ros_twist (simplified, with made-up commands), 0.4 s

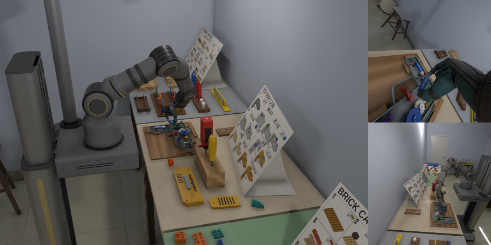R 361 301 81, -2 6 -100, -39 92 6, 29, tips 13 11 104, 13 67 105, 5 38 53. Base. Camera 92 -1269 901, 18 87 -46, 98 -21 -1

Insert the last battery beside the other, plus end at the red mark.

twist: {linear: {x: -0.043, y: 0.031, z: -0.014}, angular: {x: 0.01, y: -0.01, z: 0.99}}
gripper: {position: 0.014}
thumb: {thumb_x: 0.000, thumb_y: 0.000, thumb_z: 0.000}
index: {index_x: 0.000, index_y: 0.000, index_z: 0.000}
middle: {middle_x: 0.000, middle_y: 0.000, middle_z: 0.000}
cmd_vel: {linear: {x: 0.000, y: 0.000}, angular: {z: 0.000}}
